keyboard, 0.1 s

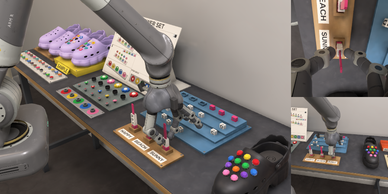R 15 606 921, 3 100 3, 81 -4 58, 15, tips 0 -20 176, 30 113 167, 0 19 179, -30 111 168. Base. Camera 666, -3 45 89, 100 7 0

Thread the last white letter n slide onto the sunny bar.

> z9 ring 0 3 -3
